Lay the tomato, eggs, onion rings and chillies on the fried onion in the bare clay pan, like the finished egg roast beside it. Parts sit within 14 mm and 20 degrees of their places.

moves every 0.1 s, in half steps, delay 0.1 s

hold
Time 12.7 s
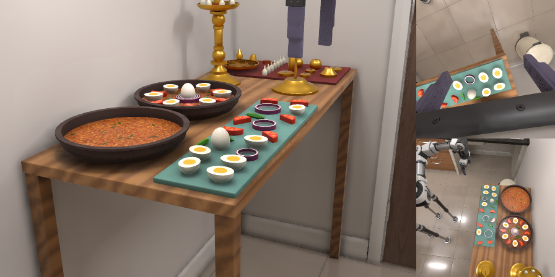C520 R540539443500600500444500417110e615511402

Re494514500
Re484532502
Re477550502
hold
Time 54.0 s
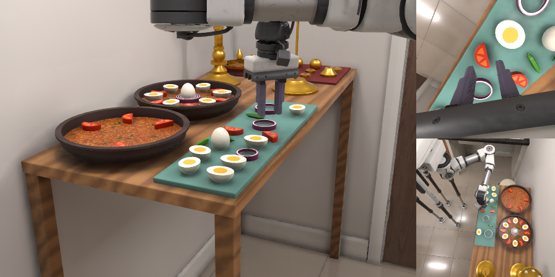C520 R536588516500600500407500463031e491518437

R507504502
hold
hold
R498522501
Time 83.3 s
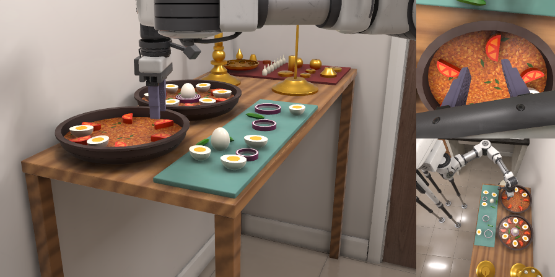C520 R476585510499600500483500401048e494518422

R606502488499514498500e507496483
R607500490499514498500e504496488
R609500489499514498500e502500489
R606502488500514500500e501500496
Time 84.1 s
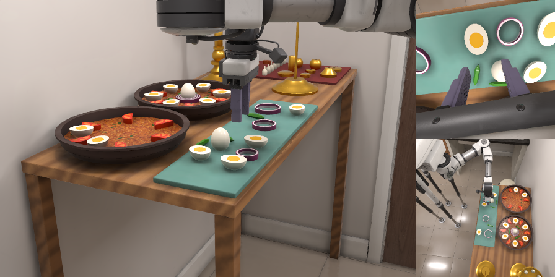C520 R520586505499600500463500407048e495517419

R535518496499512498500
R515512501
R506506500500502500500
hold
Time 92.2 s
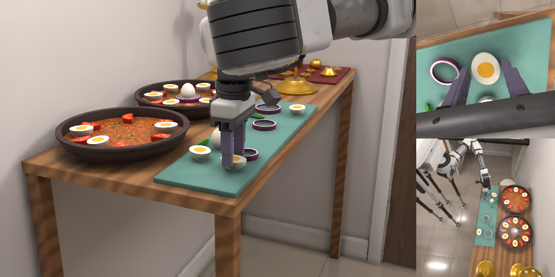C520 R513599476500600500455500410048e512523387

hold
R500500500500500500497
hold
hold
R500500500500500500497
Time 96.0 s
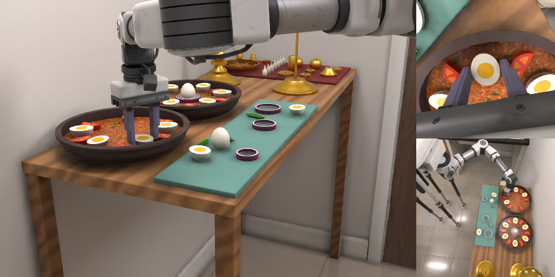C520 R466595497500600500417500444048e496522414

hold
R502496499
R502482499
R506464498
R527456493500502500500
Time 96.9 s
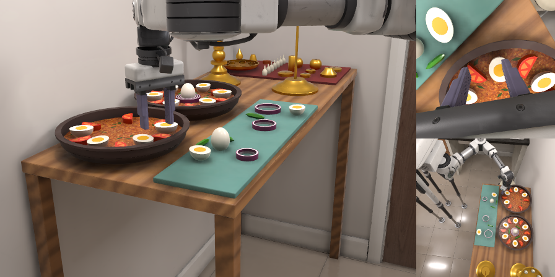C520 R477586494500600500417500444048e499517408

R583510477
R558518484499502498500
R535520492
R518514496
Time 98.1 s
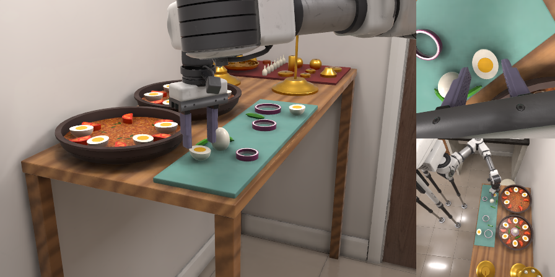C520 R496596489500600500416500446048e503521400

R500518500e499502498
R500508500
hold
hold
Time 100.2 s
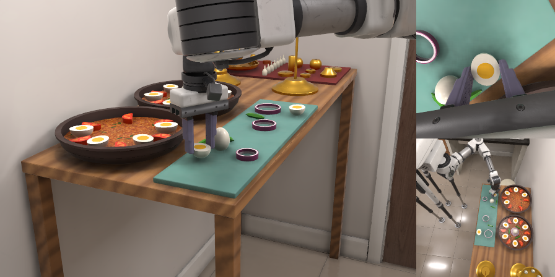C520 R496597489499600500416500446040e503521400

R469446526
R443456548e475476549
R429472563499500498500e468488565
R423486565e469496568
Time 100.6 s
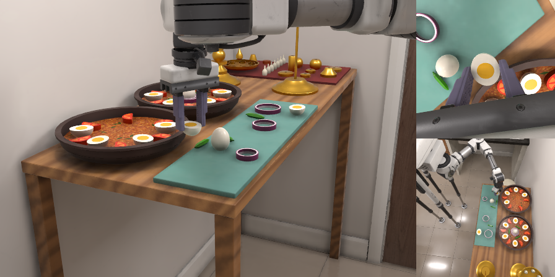C520 R490586494499600500416499446040e500516405

R423494565e471504574
R422498566e474508577
R422500566503498501500e478510576
R422502566e481510579
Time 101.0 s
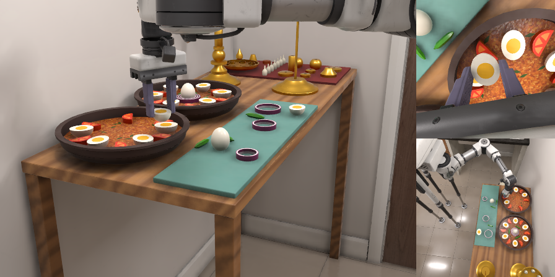C520 R473584508500600499416500446040e494517421

R423500565e484506586
R423502565e488506591
R422504566500498500500
R423508563
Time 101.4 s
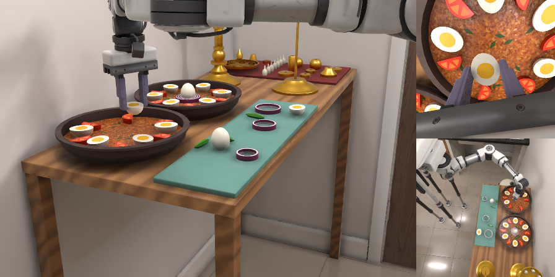C520 R454584524501600500417501445040e490519445

R433516556
R446524545
R464528530
R478528516
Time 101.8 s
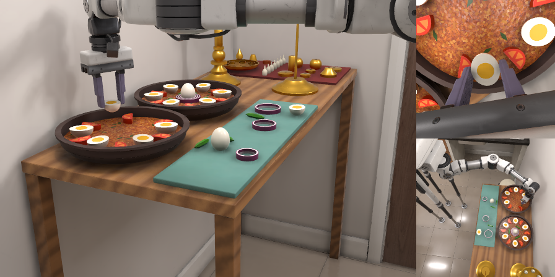C520 R442587535501600500417501444040e491522460

R489518506e503504514
Re501496502
hold
hold
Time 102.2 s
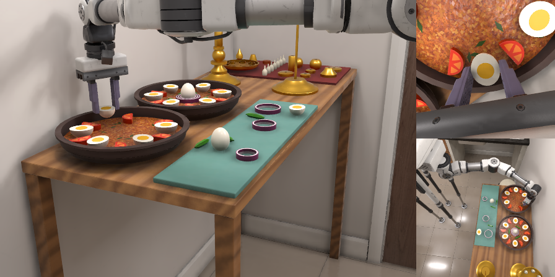C520 R439590537500600500417500444040e492524464

R500516500
R500530500500498500500
R500526500
R500514500500500500508
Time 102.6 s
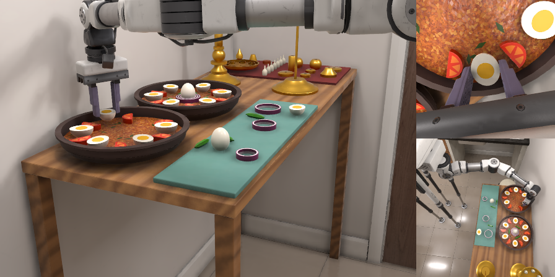C520 R439593537500600500417500444040e492526464

hold
R500502500
hold
R500498500
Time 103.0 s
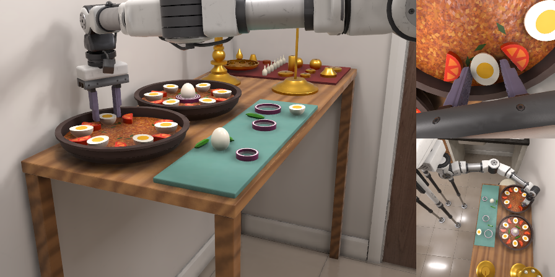C520 R439595537500600500417500444048e492527464

R500482500500502500500
R504466501500504500500
R525456506500512500500
R550458510500518500500e493470473
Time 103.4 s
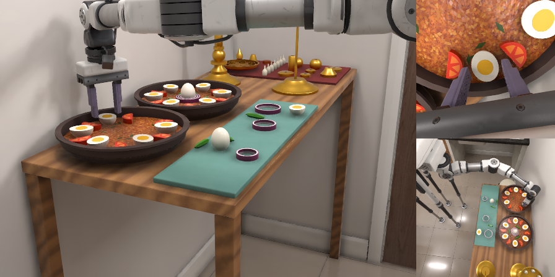C520 R439592537500600500416500445048e492525464

R576470516500522500500e495474468
R596486519500524500500e496482470
R605496520500524500500
R605498522500522500500
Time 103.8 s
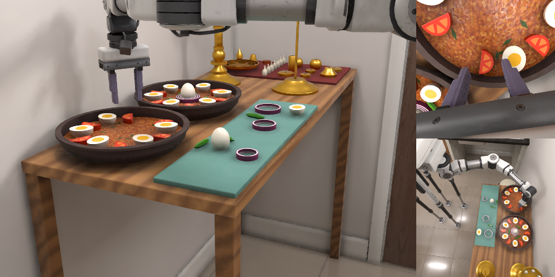C520 R454586540500600500409500459048e491520458

R605498522500522500500
R605500522499524498500
R605502522499524498500e501492510
R605502522499524498500
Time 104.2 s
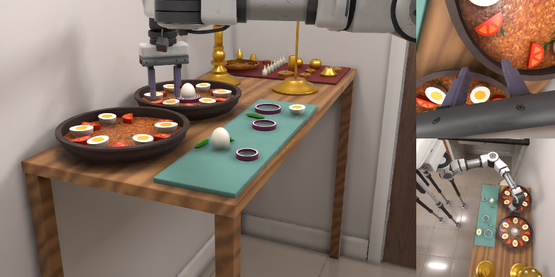C520 R480585545500600500403500477048e491519456

R605500522500522500500
R605498522500522500500
R605500522500524500500
R605500522499524498500e506494536
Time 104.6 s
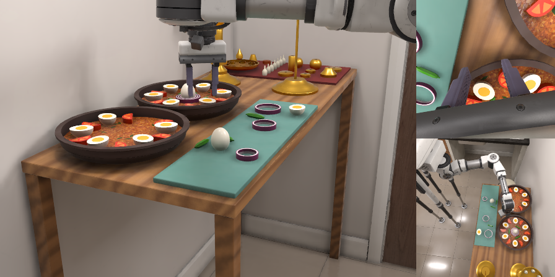C520 R500585549499600500400499492048e491519460

R605500522499522498500
R605500522500522500500
R607502521500524500500
R605500520499524498500e519498559
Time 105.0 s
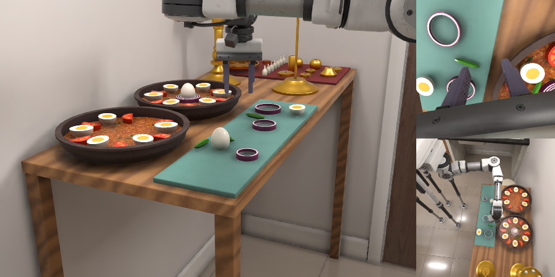C520 R523585554499600500400499509048e493518469

R605500520499522498500
R605502520500522500500
R594508520502522499500
R580512516500524500500
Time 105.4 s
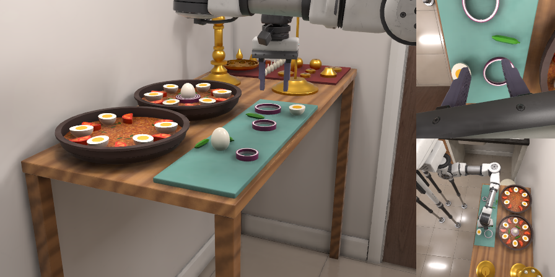C520 R545585558500600500403500526048e497519483

R555516512500524500500
R534516507500522500500e513506525
R516512503e506504511
Re501500502
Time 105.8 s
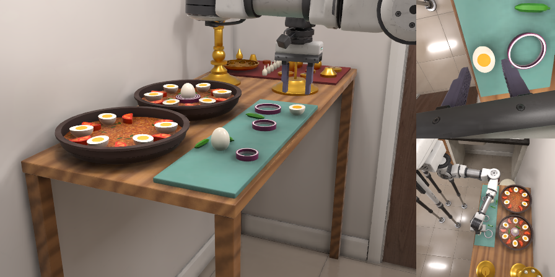C520 R558588561499600500409499542048e502521491

hold
hold
hold
R498516501500504500500
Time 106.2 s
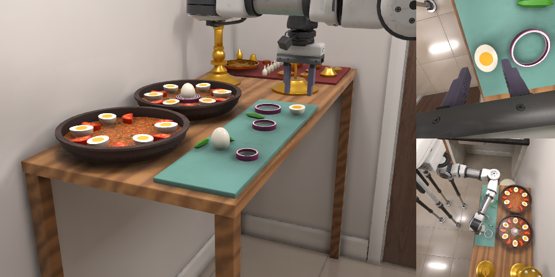C520 R559589561500600500410500543048e502521492

R498534501
R498542501
R500540500500502500500
R500530500e500510500
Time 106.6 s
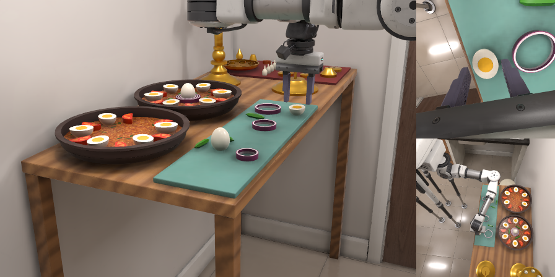C520 R559596561500600500411500545048e502524492

R500518500
R500508500
hold
R500500500
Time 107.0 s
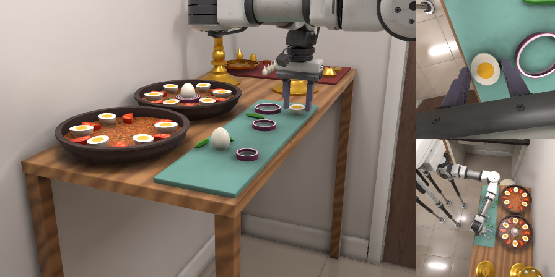C520 R559599561500600500411500546048e502526492

R500500500500500500497
hold
R500500500500500500496
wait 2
R500500500500500500497
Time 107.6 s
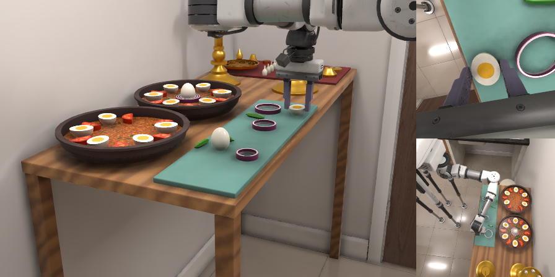C520 R559599561500600500411500546044e502526492

hold
R500500500500500500497
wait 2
R498498501
R497488499
R495474498
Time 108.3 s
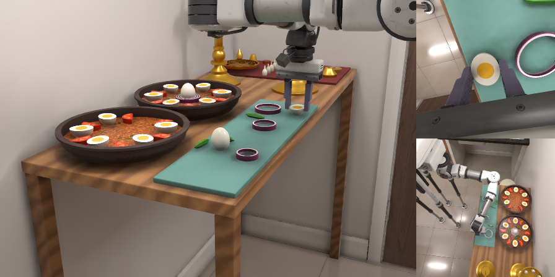C520 R559599561500600500411500546040e502526492

R483456495
R468444492
R438446486
R412454480e472468438
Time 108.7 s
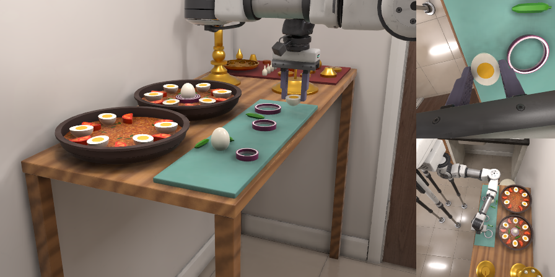C520 R555591560499600500411499546040e500522489

R396472475499498498500e470474428
R391486473
R389496474
R389500474
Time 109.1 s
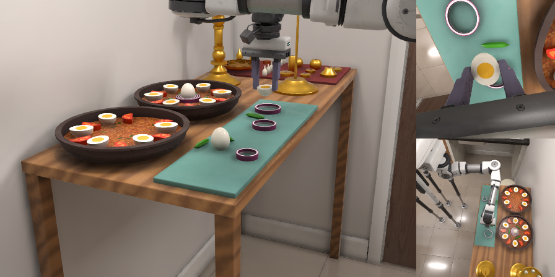C520 R534584555500600500411500545040e494517474

R387500474e487500445
R389500474e490494448
R389500474e492498454
R389500474e494504460
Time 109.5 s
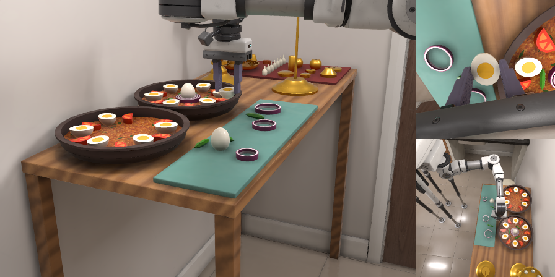C520 R510584550501600500411501545040e491518462

R389500476500498500500e496498465
R391500473
R391500473
R393502474
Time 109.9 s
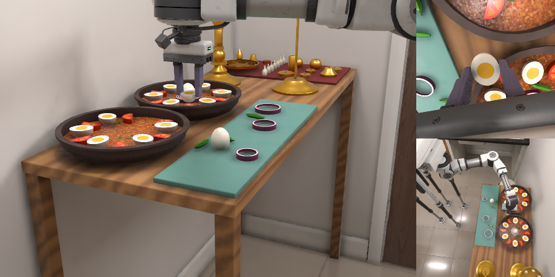C520 R486584544501600500410501544040e490518454

R405512478
R424520482501498502500e499510503
R452528490e497508503
R475528496
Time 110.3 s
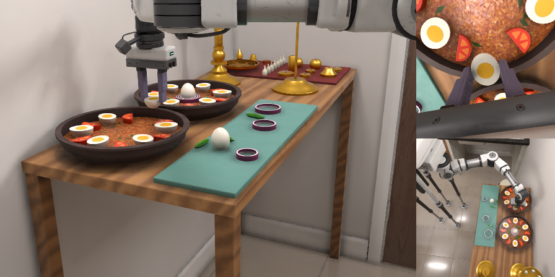C520 R466586539501600500410501544040e490521453

R491520499
hold
hold
hold
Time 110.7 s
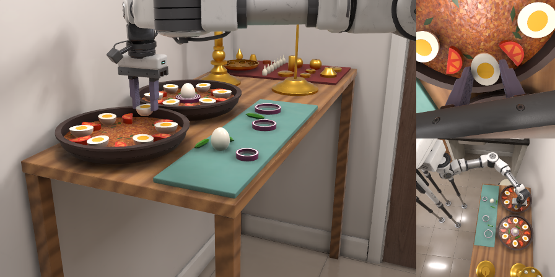C520 R462591539500600500410500544040e490522453

R502516499
R502528499
R502526499
R500514500500500500506
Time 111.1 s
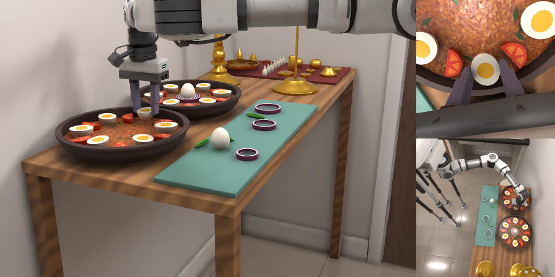C520 R463594538500600500410500544040e490524453

hold
hold
hold
R500496500
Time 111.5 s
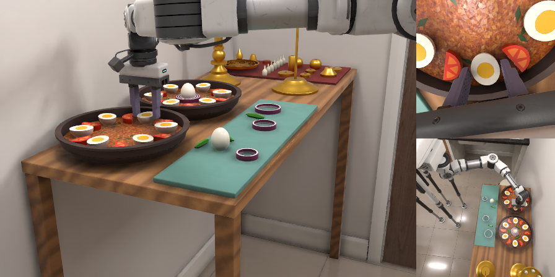C520 R463595538500600500410500544046e490525453

R500482500
R503466497
R520458484500502500500e498474475
R539458467500504500509e498470458
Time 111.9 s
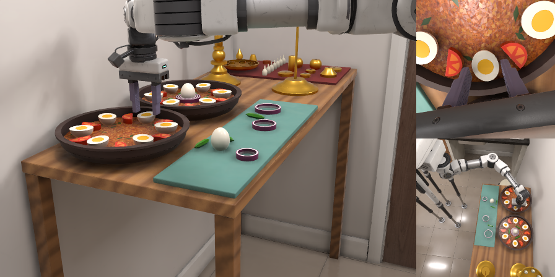C520 R463592538500600500410500544046e490524452

R559470450500504500500e499476439
R573484438500504500500e503486425
R582496431500504500500e507488423
R582500431499506498500
